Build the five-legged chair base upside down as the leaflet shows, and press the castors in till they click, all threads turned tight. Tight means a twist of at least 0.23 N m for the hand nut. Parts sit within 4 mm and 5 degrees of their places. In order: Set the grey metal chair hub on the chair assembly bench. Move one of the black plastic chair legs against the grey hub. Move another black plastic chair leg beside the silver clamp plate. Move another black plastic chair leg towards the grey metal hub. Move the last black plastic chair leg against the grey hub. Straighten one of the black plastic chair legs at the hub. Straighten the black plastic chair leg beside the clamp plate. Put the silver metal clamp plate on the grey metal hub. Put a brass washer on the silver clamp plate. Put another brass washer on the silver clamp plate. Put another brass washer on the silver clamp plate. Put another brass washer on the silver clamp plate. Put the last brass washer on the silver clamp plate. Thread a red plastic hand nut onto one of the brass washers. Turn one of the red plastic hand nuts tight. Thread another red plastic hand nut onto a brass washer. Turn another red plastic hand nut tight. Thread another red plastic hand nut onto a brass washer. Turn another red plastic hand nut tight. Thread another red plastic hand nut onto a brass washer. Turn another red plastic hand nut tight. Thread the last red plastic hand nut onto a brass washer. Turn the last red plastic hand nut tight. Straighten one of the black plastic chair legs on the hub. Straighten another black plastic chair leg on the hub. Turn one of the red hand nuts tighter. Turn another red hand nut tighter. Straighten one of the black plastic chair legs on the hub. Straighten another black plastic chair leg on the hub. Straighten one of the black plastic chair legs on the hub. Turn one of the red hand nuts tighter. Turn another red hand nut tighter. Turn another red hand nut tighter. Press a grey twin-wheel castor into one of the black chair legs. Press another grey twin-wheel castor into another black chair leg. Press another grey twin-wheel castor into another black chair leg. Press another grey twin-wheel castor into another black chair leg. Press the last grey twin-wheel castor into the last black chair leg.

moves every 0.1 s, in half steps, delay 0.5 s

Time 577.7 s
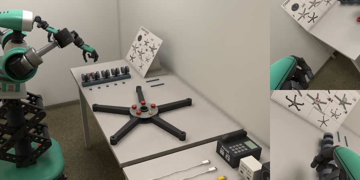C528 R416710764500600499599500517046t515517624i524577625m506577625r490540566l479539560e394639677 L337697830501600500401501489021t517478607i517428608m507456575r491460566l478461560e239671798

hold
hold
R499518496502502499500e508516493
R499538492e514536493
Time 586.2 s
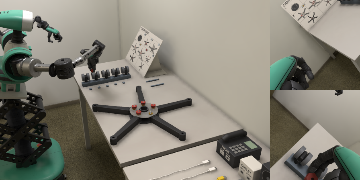C528 R426707714498600500452499588022t515526624i524562625m506563625r490543555l478542551e403663621 L337697830501600500401501489021t517478607i517428608m507456575r491460566l478461560e239671798

B536452501
B539448500
B541447500
B542446501
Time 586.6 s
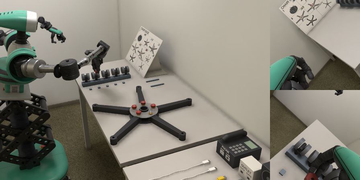C528 R435707708498600500452499588022t515526624i524562625m506563625r490543555l478542551e413663615 L347697824501600500401501489021t517478607i517428608m507456575r491460566l478461560e249672792

B542446501
B541447500
B538450500
B535454500
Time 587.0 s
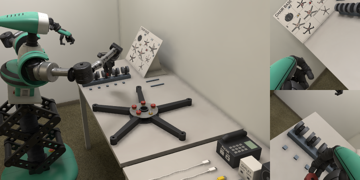C528 R456707695498600500452499587022t515526624i524562625m506563625r490543555l478542551e434663602 L368697811501600500401501489021t517478607i517428608m507456575r491460566l478461560e270671779

B531460500
B526466500
B520474500
B514481500
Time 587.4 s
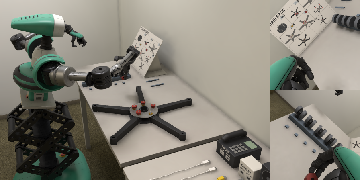C528 R478707683498600500451499587022t515526624i524562625m506563625r490543555l478542551e459663588 L390697798500600500401501489021t517478607i517428608m507456575r491460566l478461560e294671764

B508489500
hold
hold
hold
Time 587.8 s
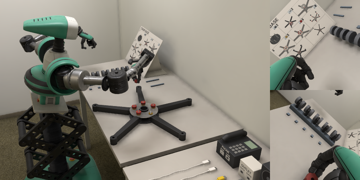C528 R500707669498600500451499587022t515526624i524562625m506563625r490543555l478542551e477663577 L412697785500600501401500489021t517478607i517428608m507456575r491460566l478461560e313671753

hold
hold
hold
hold
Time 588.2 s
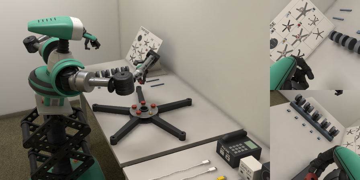C528 R506707666498600500451499587022t515526624i524562625m506563625r490543555l478542551e483663573 L417697781500600501401500489021t517478607i517428608m507456575r491460566l478461560e319671749

hold
R504502482500484500500
R510506462500466500500
R513508444500450500500
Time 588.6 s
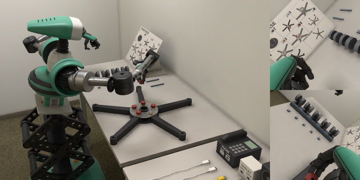C528 R506707666498600500451499587022t515526624i524562625m506563625r490543555l478542551e483663573 L417697781500600500401501489021t517478607i517428608m507456575r491460566l478461560e319671750

R514508433498438501500t501515496i499493498
R515510426498432501500t502517496i499492498m500492497e506502515
R515510426498430501500t502519494i499491497m500490496e506498517
R517510425497428499500t502519495e506498517
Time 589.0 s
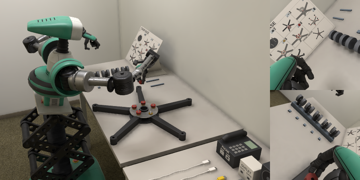C528 R506707665498600500448499585022t515526624i524562625m506563625r490543555l478542551e483664573 L417697781501600500401501489021t517478607i517428608m507456575r491460566l478461560e319671750

R517510425497428499500
R517508425497430499500
R517510425496430500500e499482503
R515510426496428500500e496452500
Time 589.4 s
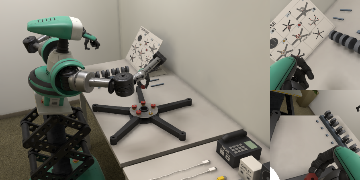C528 R508709652498600500418499557022t515526624i524562625m506563625r490543555l478542551e483666575 L417697781501600500401501489021t517478607i517428608m507456575r491460566l478461560e319671749

R515508426496428500500e489436493
R514508427497432499500e488440490
R515508431497436499500e486454484
R512508445497448499500e491474486
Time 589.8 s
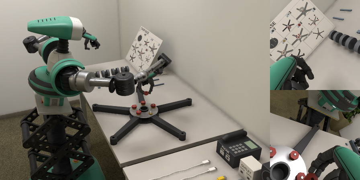C528 R512711636499600499400499509022t515526624i524562625m507563625r490543555l478542551e484666576 L417697781501600500401501489021t517478607i517428608m507456575r491460566l478461560e319672750

R509506460498462501500e493488488
R505502479498480501500
Rt502513497i498495499m499494498
hold
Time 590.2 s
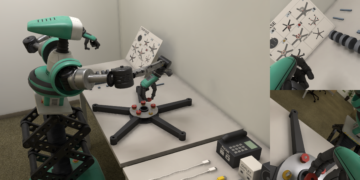C528 R515713620500600498408500460022t515526624i524562625m507563625r490543555l478542551e482655575 L417697781501600500401501489021t517478607i517428608m507456575r491460566l478461560e318671750

hold
R498516501t501513497i499493498
R498530501502500499500
R498532501
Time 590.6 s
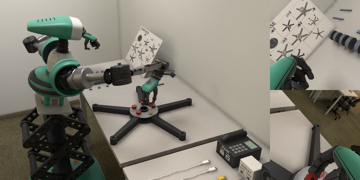C528 R517715611501600498423499436022t515526624i524562625m507563625r490543555l478542551e480652572 L417697781500600500401500489021t517478607i517428608m507456575r491460566l478461560e319671750

R500524500
R500516500
R500510500
R500508500
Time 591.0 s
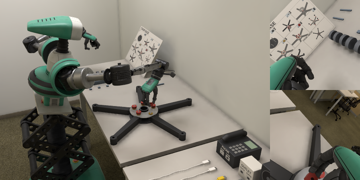C528 R517716611501600497423499436022t516526624i523563625m506563625r490543555l478542551e481652572 L417697781501600500401501489021t517478607i517428608m507456575r491460566l478461560e319671750

R500508500t500513497
R500506500
hold
hold
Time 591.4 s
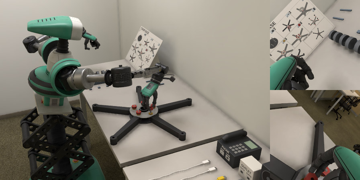C528 R517721612501600498423500436022t516526624i523563625m506563625r490543555l478542551e481655572 L417697781500600500401501489021t517478607i517428608m507456575r491460566l478461560e319671750

hold
R500504500
R500510500496500500500
R500514500
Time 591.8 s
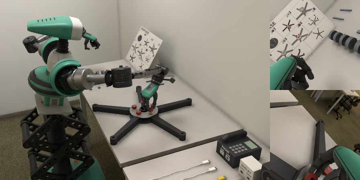C528 R517723612501600498423500436022t515526624i523563625m506563625r490543555l478542551e481655572 L417697781500600500401501489021t517478607i517428608m507456575r491460566l478461560e319671750

R500512500
hold
R500502500500504500500t500514496m500493497
R500502500500528500500t500516496i499492497m500492497e500500500
R498502501501556502500t500514496i499493497m500493497
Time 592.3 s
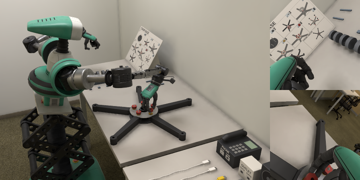C528 R517724612501600497423499436022t515526624i523563625m506563625r490543555l478542551e482656572 L417697781501600500401501489021t517478607i517428608m507456575r491460566l478461560e319671750

R499502503503584501500t501516496m500492497
R501502502502604499500t501518495i499492498m500491497e488512468
R501500502502614499500t502519494i499491497m499491496
R501500504500618500500e472506442
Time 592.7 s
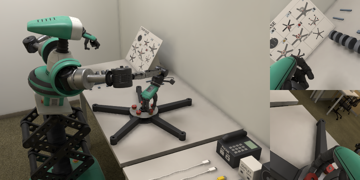C528 R517725612501600496423499436022t515526624i523563625m506563625r490543555l478542551e482656573 L417697781501600500401501489021t517478607i517428608m507456575r491460566l478461560e319671750

R501500504503618501500m499490496
R503498501502616499500
R503498501502614499500t501516496i498493498m500492497e436510413
R503498501502614499500t501514497i499494499m500493498
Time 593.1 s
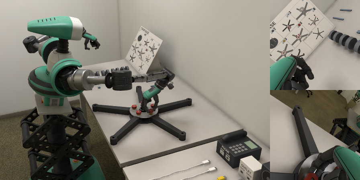C528 R517726612499600496401499486022t514526624i523562625m507563625r490543555l478542551e481658570 L417697781501600500401501489021t517478607i517428608m507456575r491460566l478461560e319672750

R504496500502614499500t501516496i499493498m500492497
R504496499504614499500t501514496i499494498m500493497
R504496499503610497500t501516496i498493498m500492497
R504496499501604497500t501519495i498492497m499491496
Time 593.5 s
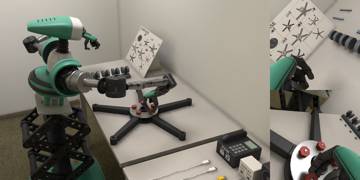C528 R517726612497600497424499566022t515526624i524562625m506563625r490543555l478542551e473661555 L417697781501600500401501489021t517478607i517428608m507456575r491460566l478461560e319671750

R504494499502598499500i498491497m499490496
R504494499504592499500
R504494499502590499500
R502494499502590499500
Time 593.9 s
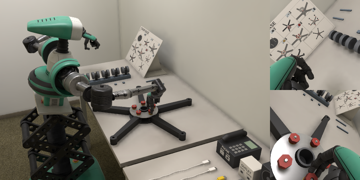C528 R517726612496600500497500600022t515526624i524562625m506563625r490543555l478542551e458665539 L417697781501600500401501489021t517478607i517428608m507456575r491460566l478461560e319671750

R504494499502592499500
R504494499501596497500
R502494499502604499500t503520494
R502494499502610499500e583464551
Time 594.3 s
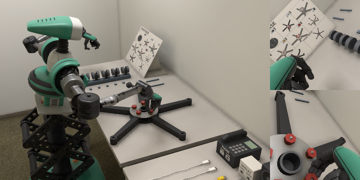C528 R517726612498600503564499577022t515526624i524562625m506563625r490543555l478542551e445670532 L417697781501600500401501489021t517478607i517428608m507456575r491460566l478461560e319671750

R502496499500614500500
R502496499498616501500e598454586
R500498500499616503500e590460595
R500498500499616503500e576466596 Le500502500
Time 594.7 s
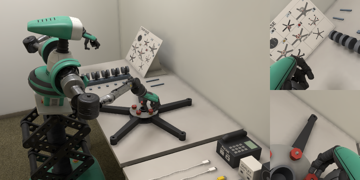C528 R517727612500600504598499521022t514525624i523562625m506562625r490543555l478542551e447669533 L417697781500600500401501489021t517478607i517428608m507456575r491460566l478461560e319671750

R497498499498616505500
R498498501500616504500e549494580
R496502501500616504500e538486574
R496500501500592504500e524484555
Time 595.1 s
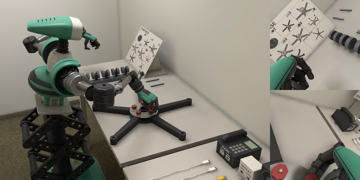C528 R517726611503600504588499453022t513526624i523561625m506562625r490543555l478542551e465662545 L417697781500600501401501489021t517478607i517428608m507456575r491460566l478461560e319671749

R498498501499546503500
R498500501499514503500
hold
hold
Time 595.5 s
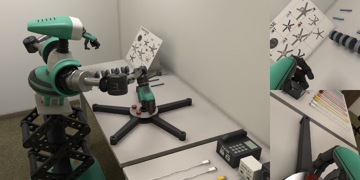C528 R517726611505600500514499401021t513526624i523561625m506563625r490543555l478542551e477658563 L417697781500600501401501489021t517478607i517428608m507456575r491460566l478461560e319672750

Rt502510498i499496499m500495498
Rt499500500i500499500m500499500
Rt500499500i500501500m500501500
R500500500t500499500i500501500m500502500
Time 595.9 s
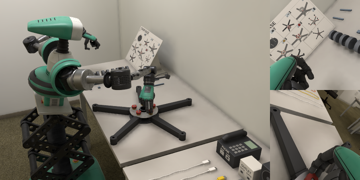C528 R517726611504600498473499404021t514526624i523562625m506563625r490543555l478542551e480656569 L417697781500600500401501489021t517478607i517428608m507456575r491460566l478461560e319672750

Rt500498500i500502500m500502500
Rt500498500i500503500m500503500
Rt500496500i500507500m500506500r500498504l500498503
Rt501498500r500499503
Rr500498506l501498506
Rr500500504l500500504
R500498500501484502500r500499503l500500502
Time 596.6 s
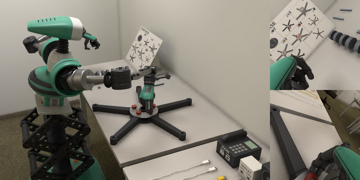C528 R517726611503600497472498404026t514524624i524564625m506566625r490543555l478542551e480656569 L417697781500600500401501489021t517478607i517428608m507456575r491460566l478461560e319672750

R503496501503456503500r500500502l500500502
R503494501503426503500r500500502e482486468
R501492502501402502500r500500502
R500490500500388500500r500500502l500500501
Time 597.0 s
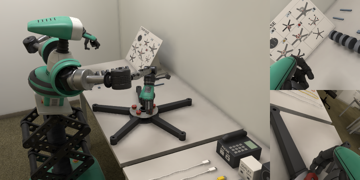C528 R517726611503600498472498404035t515521624i524571625m506571625r490541560l478540554e480656569 L417697781501600500401501489021t517478607i517428608m507456575r491460566l478461560e319672750

R498494501499382498500e449506421
R498492501499382498500r500500501
R498492501499382498500l501500501e423544407
R499494498499382498500
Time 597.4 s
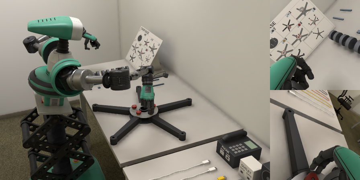C528 R517726611501600500502500400036t515521624i524571625m506572625r490541563l478540558e479655566 L417697781500600500401500489021t517478607i517428608m507456575r491460566l478461560e319672750

R501494497499382496500l501499501
R501492497499386496500
R499498498499394498500
R499498498502402499500
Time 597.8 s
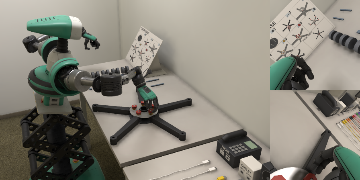C528 R517724612500600501575501434036t515521624i524571625m506572625r490541565l478540559e468656551 L417697781501600500401501489021t517478607i517428608m507456575r491460566l478461560e318671749

R501500497502406499500
R501500497500408500500
R502500499501408502500
R502500499501408502500
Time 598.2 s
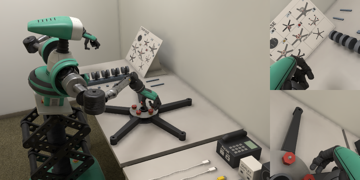C528 R517724612499600499599501514036t515521624i524571625m506572625r490541566l479539560e450668534 L417697781501600500401501489021t517478607i517428608m507456575r491460566l478461560e319672750

R502500499501406502500
R500502500501396502500
R500504500499386503500e581466558
R501504502499382503500
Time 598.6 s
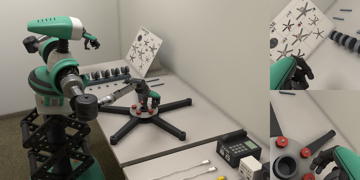C528 R517724612500600499573501569036t515521624i524571625m506572625r490541566l479539560e445670532 L417697781501600500401501489021t517478607i517428608m507456575r491460566l478461560e319672750

R501502502499382503500
R499504503500382504500e574482586
R500504500499380503500
R500504500498380501500e554490583
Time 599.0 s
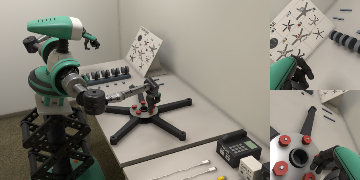C528 R517724611500600499513501599036t515521624i524571625m506572625r490541566l479539560e454666537 L417697781501600500401501489021t517478607i517428608m507456575r491460566l478461560e319672750

R500506500498382501500e544484578
R501508502496382501500
R501506502496390501500e522484554
R500504500496428501500
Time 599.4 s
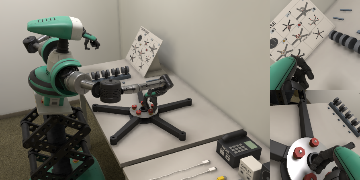C528 R517724611500600500426501567036t515521624i524571625m506572625r490541566l479539560e471661552 L417697781500600500401501489021t517478607i517428608m507456575r491460566l478461560e319672750

R500500500497472499500
hold
hold
R502498499500502500500t500502500i500498500m500497500
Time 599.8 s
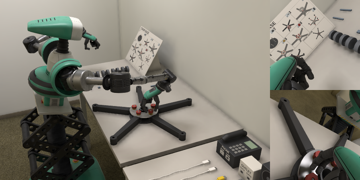C528 R517726611501600501401501487036t515521624i524571625m506572625r490541566l479539560e480659568 L417697781500600500401500489021t517478607i517428608m507456575r491460566l478461560e319672750

R502498499501504502500t500508500i500492500m500495500
Rt500510500i500496500m500495500
R502500499500506500500t500504500i500495500m500495500
R500500500500530500500t500498500i500496500m500498500
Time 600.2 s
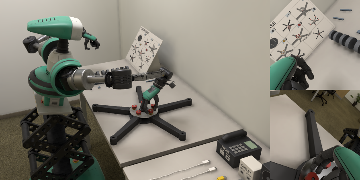C528 R517726612500600500410500457036t515521624i524571625m506572625r490541566l479539560e481657571 L417697781501600500401501489021t517478607i517428608m507456575r491460566l478461560e319672750

R499500498500560500500t501508498i499496499m500495498r500500499l500500499
R499500498500588500500t502519495i499493498m500491496r500500497l500500497e485506465
R500500500500608500500t503519494
R500498500502618499500t503519494i499492497m500490496r500500497l501500497
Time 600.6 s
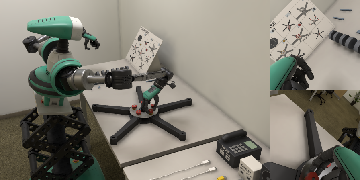C528 R517726612500600500409500458025t515527624i524566625m506567625r490541566l479539560e481657571 L417697781500600500401501489021t517478607i517428608m507456575r491460566l478461560e319672750

R500498500502620499500t503521493i498490497m500489496r500500497l501501497e451506420
R500496500502620499500t502522492i498489496m500488495
R500496500502620499500r500500497l500500498
R500496500503620497500l500500498
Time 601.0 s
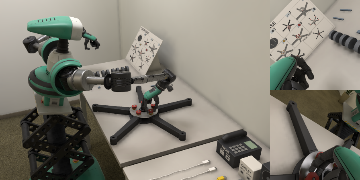C528 R517726611500600499400500496022t514528624i524564625m506566625r490540565l479539559e480659567 L417697781501600500401501489021t517478607i517428608m507456575r491460566l478461560e319672750

R502494499503618497500r499501497l500500498
R503494501503612497500
R503494501503604497500m499487495l500501499
R503492501503598497500
